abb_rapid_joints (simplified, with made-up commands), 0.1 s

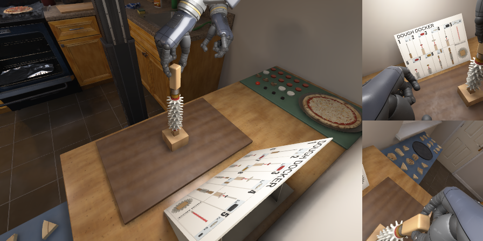R joints -12 101 -112 55 91 -109 145, 520 -10 350, 0 0 -100, 10 -100 0, 13, tips 16 27 124, 15 66 125, 7 45 63, -10 42 56, -22 41 51. L joints 79 81 -101 120 63 -44 56, 440 193 315, 0 -41 -91, -100 0 0, 30, tips 16 -16 107, 16 -78 108, 6 -44 74, -10 -40 66, -22 -39 59. Torso joints 742. Base. Camera 878 -225 584, -57 39 -72, 55 84 2
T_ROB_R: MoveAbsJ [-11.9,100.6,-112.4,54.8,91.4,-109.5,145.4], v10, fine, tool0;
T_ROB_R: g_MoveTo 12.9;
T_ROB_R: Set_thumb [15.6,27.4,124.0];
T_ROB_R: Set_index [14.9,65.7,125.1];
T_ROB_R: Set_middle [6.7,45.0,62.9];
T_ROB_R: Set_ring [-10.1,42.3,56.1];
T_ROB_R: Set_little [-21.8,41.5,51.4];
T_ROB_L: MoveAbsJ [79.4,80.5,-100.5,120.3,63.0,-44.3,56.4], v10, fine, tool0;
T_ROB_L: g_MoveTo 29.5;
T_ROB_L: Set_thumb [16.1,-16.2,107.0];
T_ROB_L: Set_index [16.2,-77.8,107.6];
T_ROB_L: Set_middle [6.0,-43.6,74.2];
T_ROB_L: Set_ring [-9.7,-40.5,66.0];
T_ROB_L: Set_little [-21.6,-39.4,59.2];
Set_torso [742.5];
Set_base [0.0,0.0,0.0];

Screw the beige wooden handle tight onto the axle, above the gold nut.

T_ROB_R: MoveAbsJ [-9.7,102.0,-112.0,60.9,88.4,-106.3,140.5], v300, fine, tool0;
T_ROB_R: g_MoveTo 13.8;
T_ROB_R: Set_thumb [15.6,25.8,124.0];
T_ROB_R: Set_index [14.9,67.2,125.1];
T_ROB_R: Set_middle [6.7,44.3,62.6];
T_ROB_R: Set_ring [-10.6,41.9,56.6];
T_ROB_R: Set_little [-21.2,41.1,51.7];
T_ROB_L: MoveAbsJ [79.4,80.5,-100.5,120.3,62.9,-44.3,56.5], v10, fine, tool0;
T_ROB_L: Set_thumb [15.7,-16.1,106.9];
T_ROB_L: Set_index [15.8,-78.1,107.7];
T_ROB_L: Set_middle [6.0,-43.7,73.4];
T_ROB_L: Set_ring [-9.8,-40.5,65.4];
T_ROB_L: Set_little [-21.5,-39.3,59.3];
